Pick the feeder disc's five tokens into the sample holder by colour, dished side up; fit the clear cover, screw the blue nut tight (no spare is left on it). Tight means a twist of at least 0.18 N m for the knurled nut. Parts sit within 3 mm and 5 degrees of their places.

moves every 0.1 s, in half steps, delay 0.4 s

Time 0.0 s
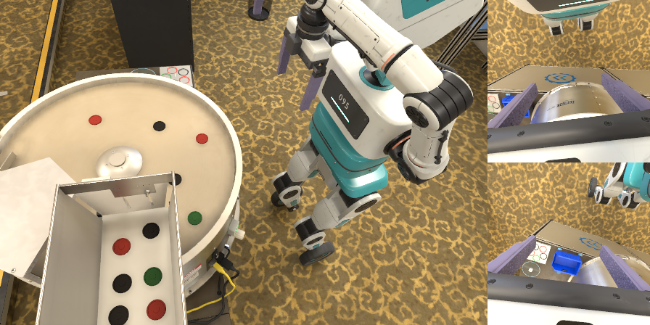C557 R515638495500600500537500407128e580598521 L544645405500600500537500407128e592592349

hold
B500500503
B498500511
B497500521
R500500498 B495500532
L500500498 B494500542
B493500551
B492499558
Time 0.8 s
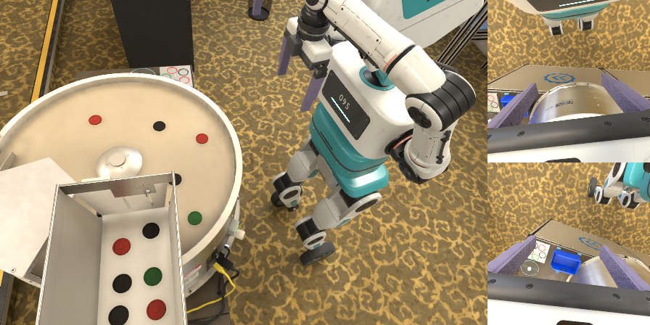C557 R514638493500600500539500408128e579598520 L545645404500600500539500408128e593592349

B491499565
R500500500 B490499570
B489500574
R500500498 B489500577
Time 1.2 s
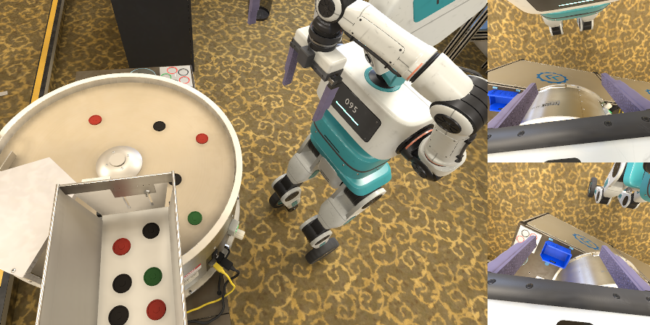C557 R508638479500600500551500414128e569598516 L550645395500600500551500414128e604592347

L502500499 B489499579
B489499578
B489499576
B490499573
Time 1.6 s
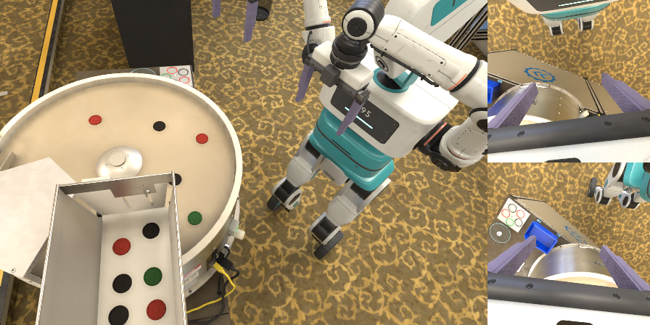C557 R502639455500600500569500427128e554598505 L562645383500600500568500427128e624592347

B491499569
B491500562
B492500555
L500500502 B493500547
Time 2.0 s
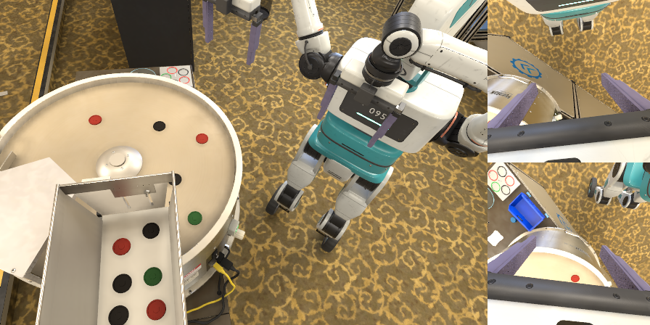C557 R501639429500600500584500445128e540598489 L577645373500600500584500445128e646592353

B495499537
R498500501 B496500527
B498500517
R500500502 L498498500
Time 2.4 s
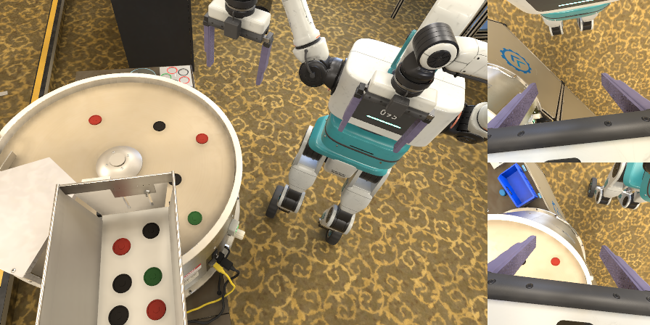C557 R505638409500600500592500462128e532598475 L590645367500600500592500462128e662592361

L498498500 B507500493
B519500477
B532499461
R497502495 B543498448
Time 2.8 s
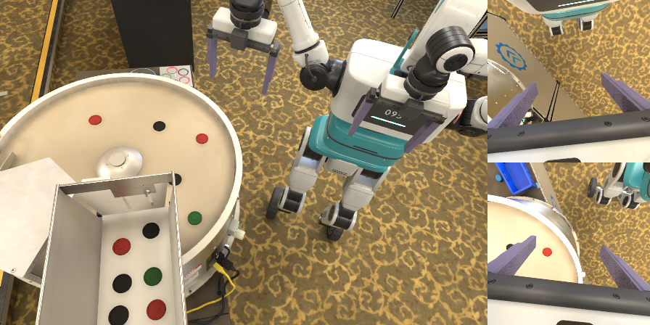C557 R508638401500600500595500469128e529598468 L595645366500600500595500468128e669592366

L497502497 B552497438
R498500501 B556496433
B557496432
B554497434
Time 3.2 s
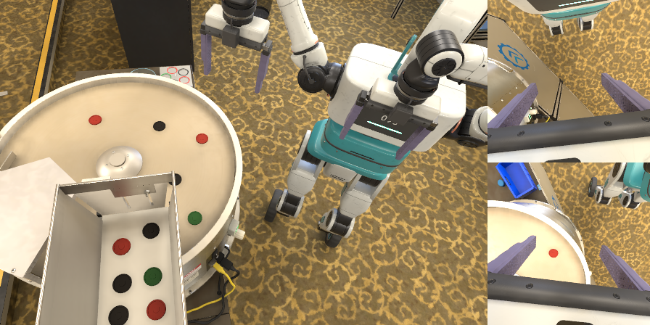C557 R502638403500600500592500461128e529598467 L586645360500600500592500460128e662592357

B548498441
R501500502 B539498452
B528498466
B515499482
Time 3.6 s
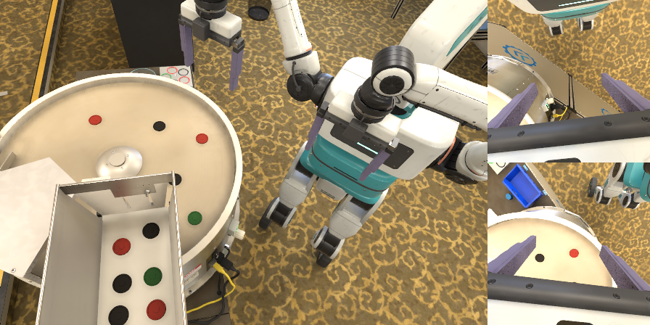C557 R488638407500600500582500443128e528598465 L561645348500600500582500443128e636592331

R502498500
L506498501
hold
hold
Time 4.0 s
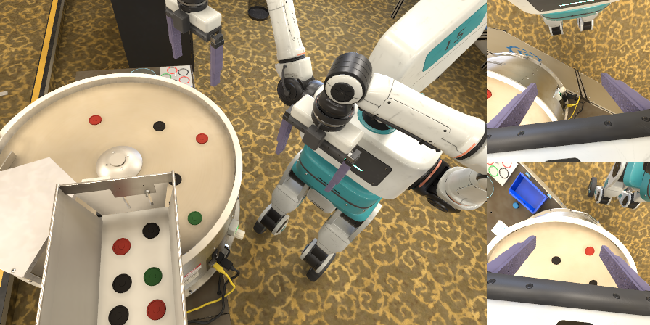C557 R479639412500600500574500432128e527598464 L544645344500600500574500432128e613592315

hold
hold
hold
R499502496498500501500 L513500478
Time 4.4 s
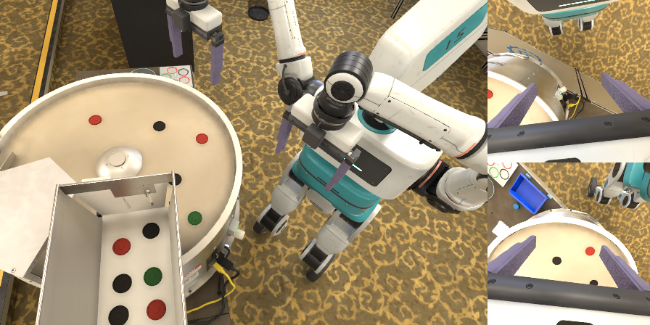C557 R480638412500600500574500432128e527598464 L545645344500600500573500432128e612592314

R494504492497500503500e490510508 L529500455
R493506488495502505500e483516512 L542500434
R491508486495502505500e485516513 L549500421
R490510483492502506500e487516511 L552500418
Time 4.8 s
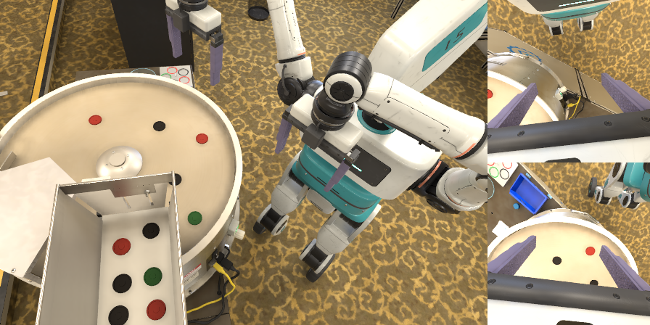C557 R480638412500600500574500432128e527598464 L545645343500600500573500432128e612592314

R488510479492502508500e487518513 L552500418
R487510478489502510500e486518515 L552500418
R485512478489502510500e487518513 L552500418
R487512478492504508500e491516510 L552500418
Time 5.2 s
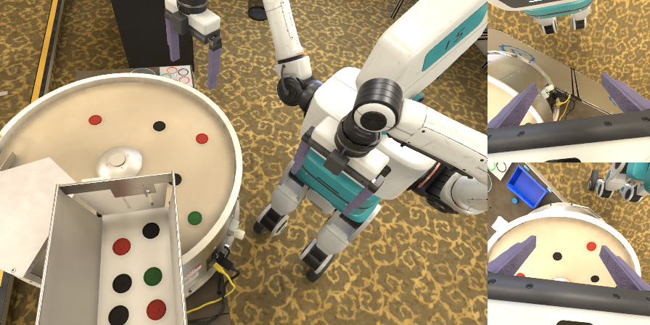C557 R478640409496600496573500431128e524601466 L555645328500600500573501432128e622593304

R486512480492504508500e496512509 L552500418
R488510483492502508500 L552500418
R489508485492502506500 L551500420e547526474
R493506488495500505500 L545500430e539520482
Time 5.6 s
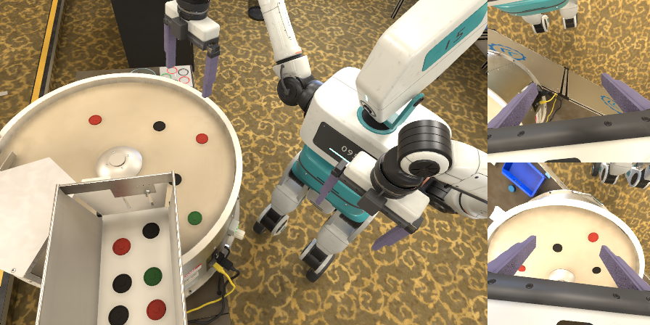C557 R475643404489599489572500430128e521605469 L566645310500600501573501432128e635597294

R494506490497500503500 L533500446e527516488
L517500471
hold
hold
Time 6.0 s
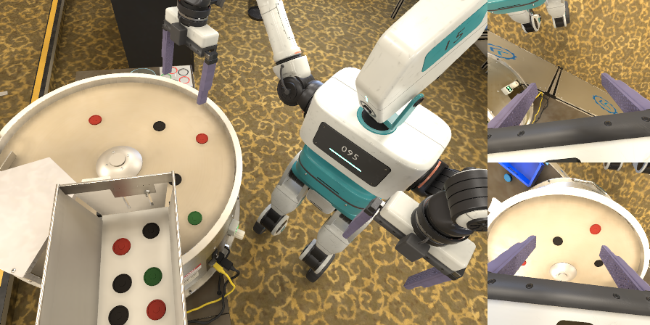C557 R472645400484597484570500429128e520607470 L578645293500600501573501432128e647603287

hold
R487516495500500500460
R470536489502500499460
R457554484505500495460
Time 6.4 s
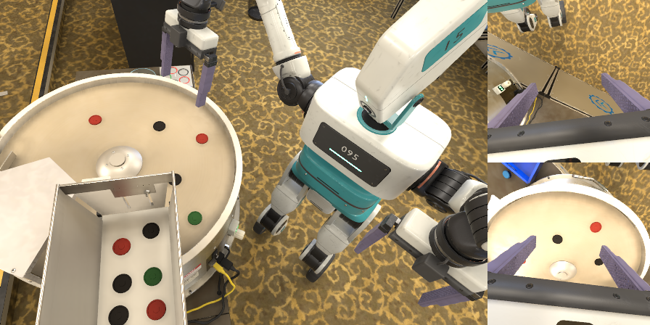C557 R472645399483597483570500429128e520607470 L581645287500600500573500432128e651606285

R449562480505500495460
R445566479505500495460
R447564482505498495460
R455556483503500495460
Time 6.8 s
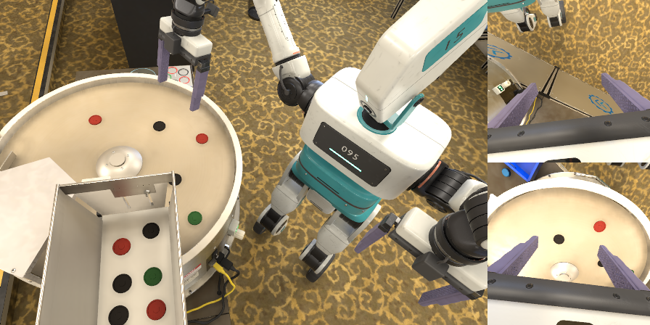C557 R467650398484597484570500429109e518608469 L581645287500600500573500432128e651605285

R466542488503500497479
R483522494
hold
R500500500
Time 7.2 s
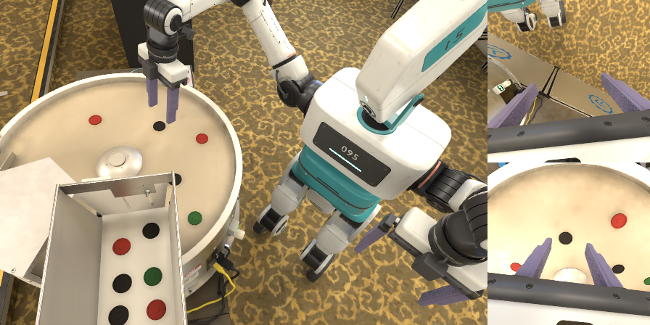C557 R456665394489599489571500429056e508609462 L581645287500600500573500432128e651605285

hold
R500504500
R500520498e501500502
R500536498
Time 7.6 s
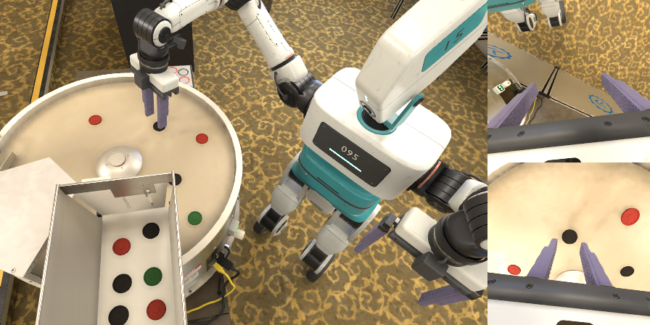C557 R453669392490599490571500429046e505610459 L581645287500600500573500432128e651605285

R500534498
R498524500
R500512500
hold
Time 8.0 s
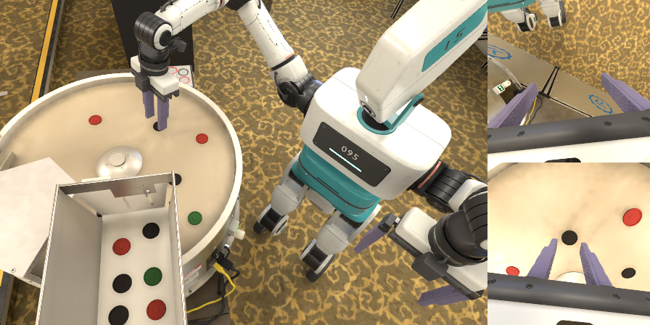C557 R453672392489599490570500429046e505610459 L581645287500600500573500432128e651605285

hold
hold
R500500500500500500484
hold
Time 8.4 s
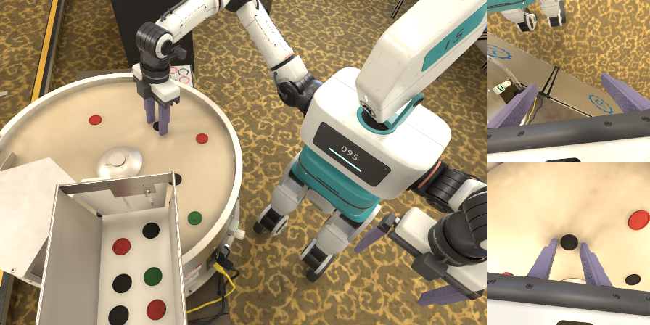C557 R453676392490599490571500429046e504612460 L581645287500600500573500432128e651605285

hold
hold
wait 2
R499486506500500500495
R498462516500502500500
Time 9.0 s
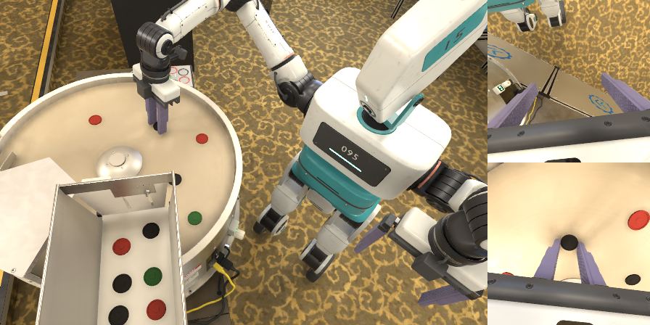C557 R453676392489599490570500429034e504612460 L581645287500600500573500432128e651605285

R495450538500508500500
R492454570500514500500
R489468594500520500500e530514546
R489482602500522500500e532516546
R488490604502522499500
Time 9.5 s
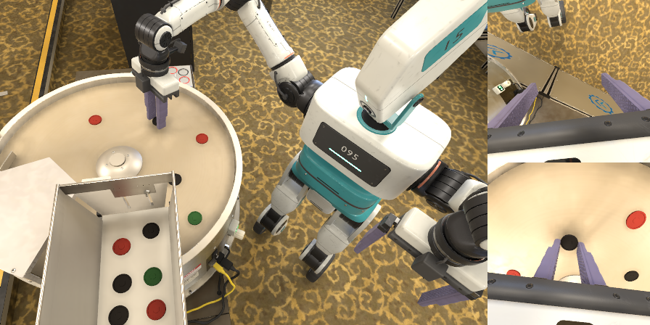C557 R452671395489599489570500428034e505611461 L581645287500600500573500432128e651605285

R488496604502522499500
R488498606502522500500
R488498606504522501500
R488498606504522499500e530504521
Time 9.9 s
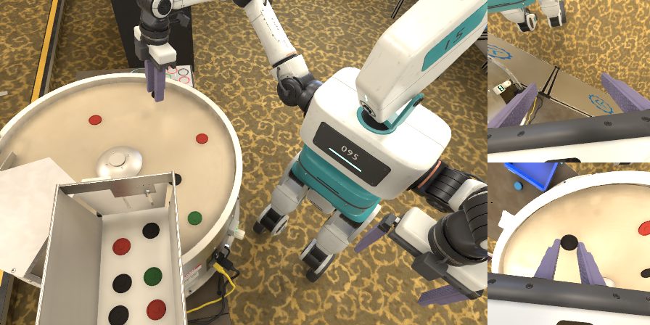C557 R450665415488599490558499419034e511614470 L581645287500600500573500432128e651605285

R488500606502522499500e528504519
R488506604502522500500e525508518
R489518602502522500500e523512518
R487530602502522500500e519514517
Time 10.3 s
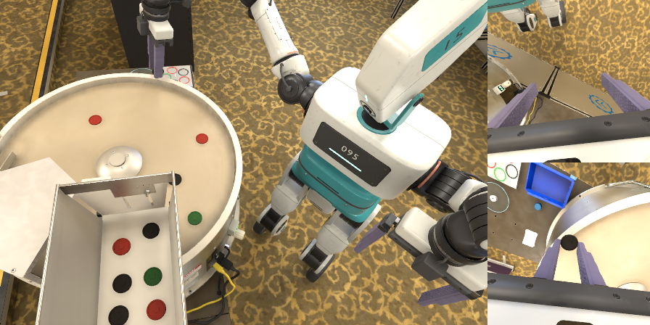C557 R447664437487599492544499410033e517619479 L581645287500600500573500432128e651605285

R488540598502522500500
R489546594502522500500
R489550590502520500500
R490556586502520500500
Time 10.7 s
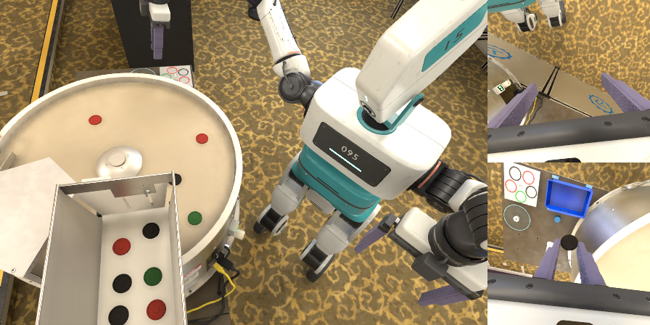C557 R444667460486599495529499404033e522621483 L581645287500600500573500432128e651605285

R491560584502522500500
R491560584502522500500
R491560584502522500500
R491562584502522500500
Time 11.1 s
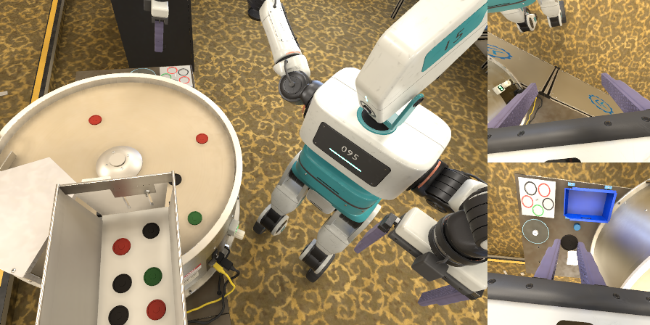C557 R442677480485599497513499401033e525626487 L581645287500600500573500432128e651605285

R491562582502522500500
R490566578502520500500
R492572572502518500500
R494574554502514500500
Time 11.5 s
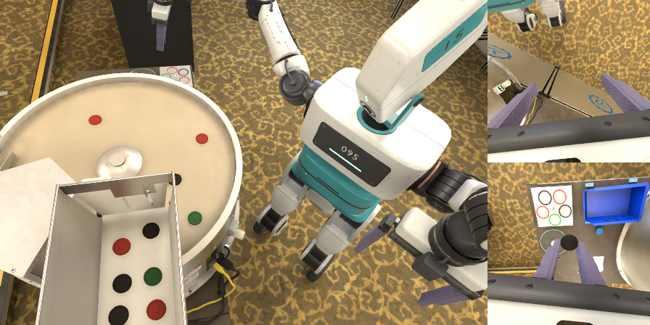C557 R440691499485599500497499400033e524632489 L581645287500600500573500432128e651605285

R495568530e486518499
R498548510e492510500
R500520502
R500504498500502500500
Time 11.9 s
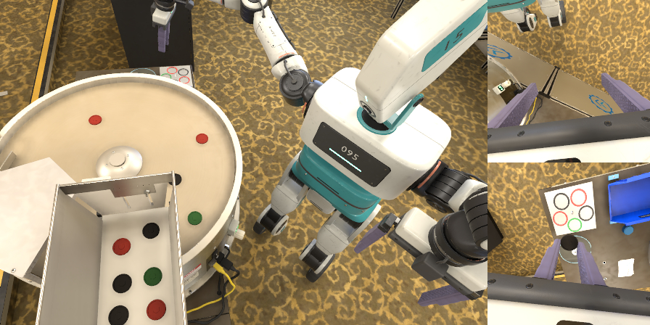C557 R438706515485599502482499402033e519639490 L581645287500600500573500432128e651605285

hold
hold
R516516502
R534536504
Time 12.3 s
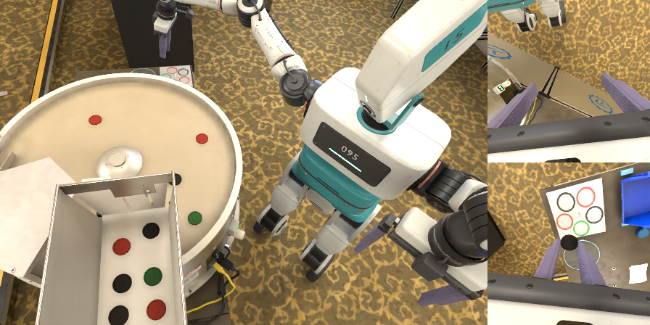C557 R437715518485599503481500402033e518642490 L581645287500600500573500432128e651605285

R550552505
R556560505
R552554504
R542542504
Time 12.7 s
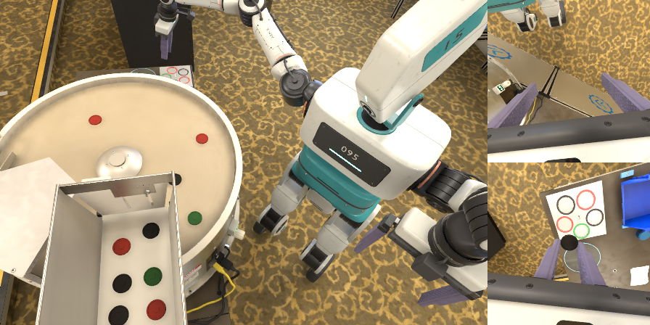C557 R440717518485599503480500402033e519642490 L581645287500600500573500432128e651605285

R522522503
R506506501
R500500500
hold
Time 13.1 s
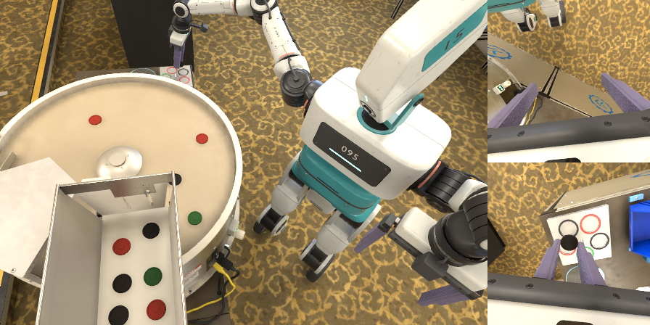C557 R451729519485599503480500402033e529643494 L581645287500600500573500432128e651605285

R500502500
R500520502
R500538502
R500534500
R500522500
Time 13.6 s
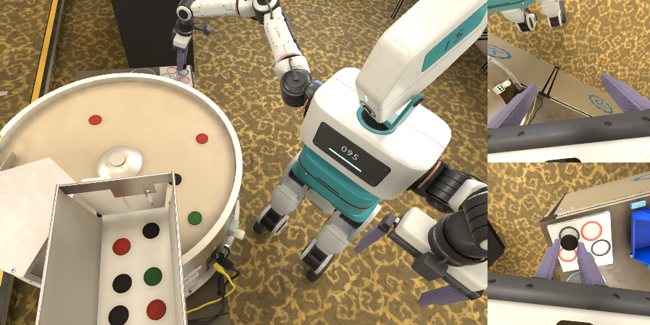C557 R453731519485599503480500402033e531643495 L581645287500600500573500432128e651605285

R500510500
R500504500
hold
hold
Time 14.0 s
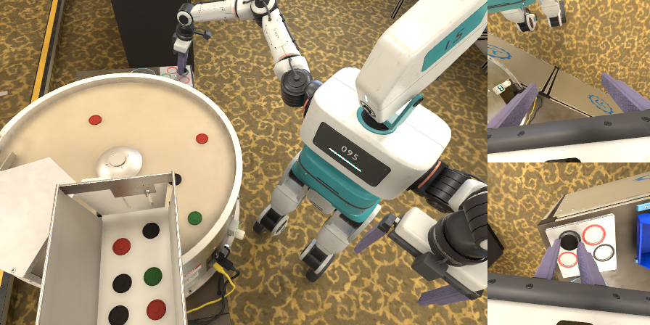C557 R452737519485599503480500402033e530646495 L581645287500600500573500432128e651605285

R500500500500500500513
hold
hold
hold
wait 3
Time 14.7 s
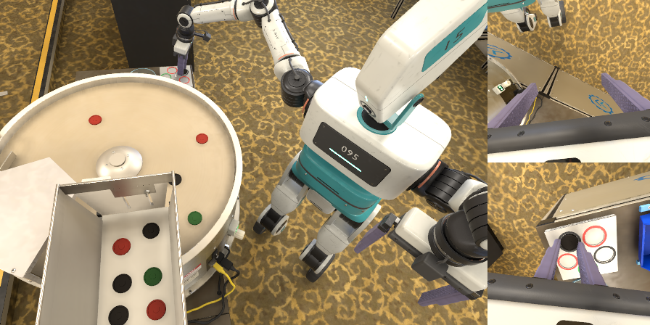C557 R452738519485599503480500402033e530646495 L581645287500600500573500432128e651605285

hold
R500470498500496500500
R501438494500492498500
R507416479500482498500
R509408459499472498500
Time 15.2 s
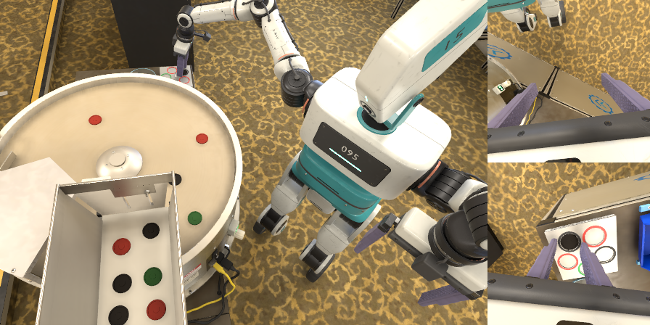C557 R452738519485599503480500402046e530646495 L581645287500600500573500432128e651605285

R514410442499468498500
R514416429499466496500
R516422422499466496500
R519424418499466496500
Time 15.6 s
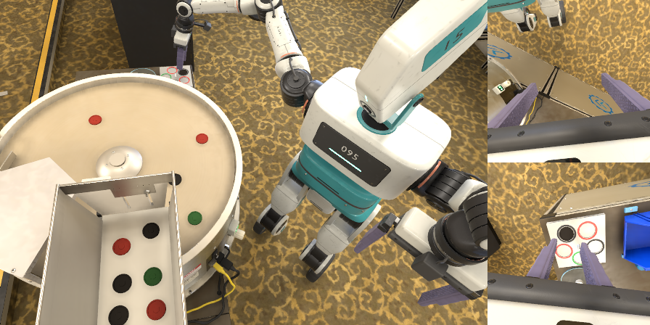C557 R453724516486599502490500401046e533641495 L581645287500600500573500432128e651605285

R519426418499466498500e519466490
R519426418499468498500
R519426418499468496500
R519426418499466496500e499490496
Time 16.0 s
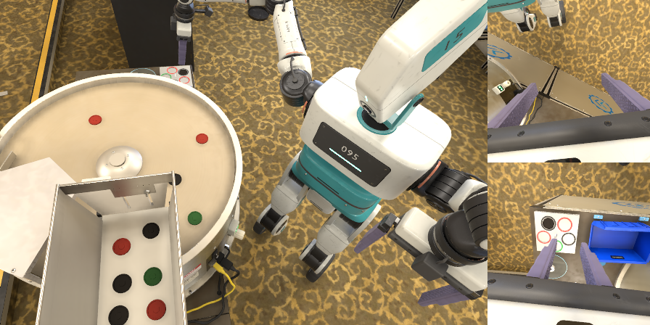C557 R457705501488599499515501401046e539633494 L581645287500600500573500432128e651605285

R519428418499466496500e489506502
R519428418499466496500
R520432414501466496500
R521438410501466496500
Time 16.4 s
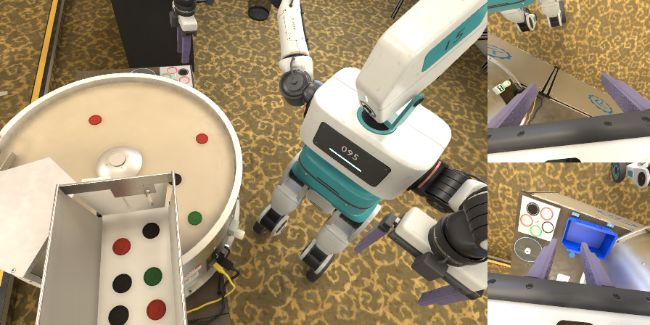C557 R461689483491600497539501408046e542626492 L581645287500600500573500432128e651605285

R520444406499466498500
R521454402499468498500
R523468399501468496500e468478478
R525480393501466496500e463478475
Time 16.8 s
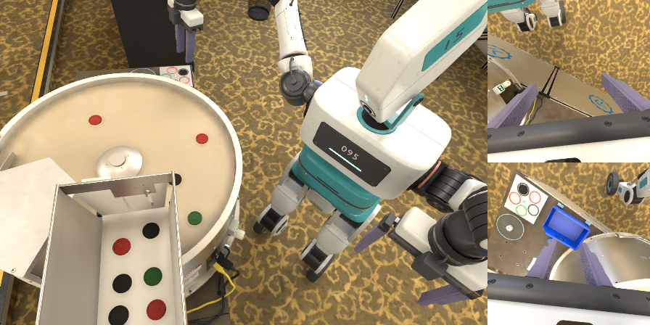C557 R466673465494600497561501421046e540625491 L581645287500600500573500432128e651605285

R523490390500466498500e458482476
R523498390499468498500e455482473
R525502391499468498500e453480464 L500500500
R525502391500466498500e453476456
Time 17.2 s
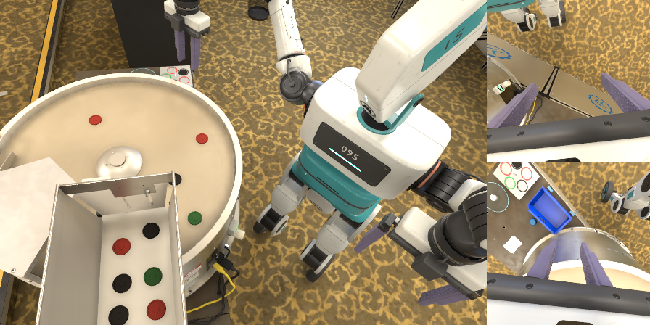C557 R471664443497600497579501439046e533620487 L581645287500600500573500432128e651605285

R523502390500466498500e454468448
R523502390500468498500e459462439
R523510390498468500500e464462434
R520518394498468500500e460474435
